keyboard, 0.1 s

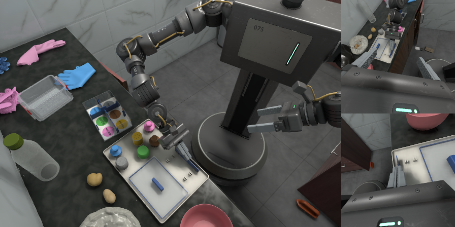R 64 797 367, 54 60 -59, -74 0 -68, 1. L 266 565 381, -77 59 24, 53 38 76, 110. Camera 848, 0 81 58, 100 0 0

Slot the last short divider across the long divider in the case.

R> r9 x1
